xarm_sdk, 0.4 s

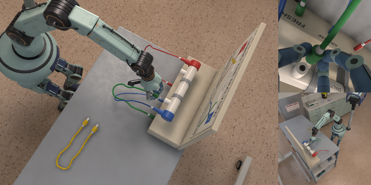R 618 -164 170, 36 -13 -92, 29 96 -2, 10, tips 0 -29 145, 3 1 144, -6 1 147. Base. Camera 518 -580 1393, 2 31 -95, 98 16 7
arm.set_servo_cartesian([617.6, -163.5, 169.6, -178.7, 22.6, 163.8])
arm.set_gripper_position(59)
arm.move_thumb(0.0, -29.4, 145.3)
arm.move_index(2.9, 0.8, 144.4)
arm.move_middle(-6.3, 1.0, 146.8)
base.move(0.0, 0.0, 0.0)

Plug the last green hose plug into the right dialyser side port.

arm.set_servo_cartesian([627.5, -168.9, 177.3, -178.8, 22.6, 163.0])
arm.set_gripper_position(173)
arm.move_thumb(0.0, -2.8, 132.6)
arm.move_index(-27.0, -16.1, 114.6)
arm.move_middle(29.5, -16.9, 112.9)
base.move(0.1, -0.1, 0.0)
